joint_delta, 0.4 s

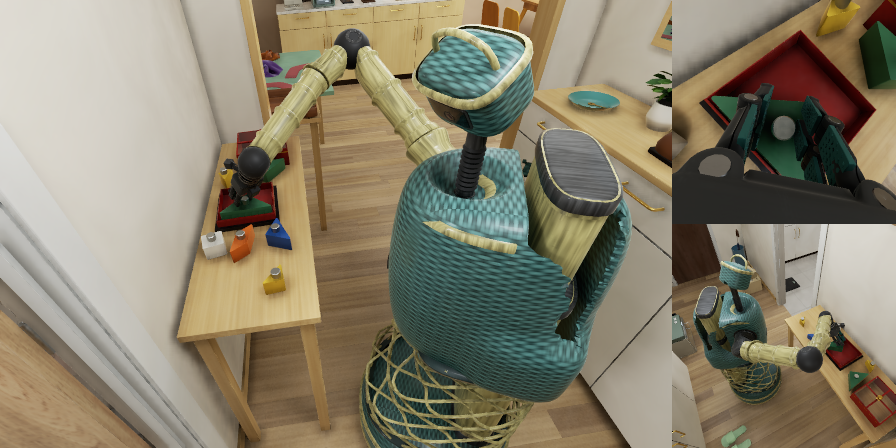R joints 130 33 54 121 76 77 114, 726 -141 96, 54 -30 -79, -49 -87 0, 36. Torso joints 444. Base. Camera 104 673 775, 26 -72 -65, -95 -30 -5

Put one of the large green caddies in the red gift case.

R516507506497517502478499 B500500500
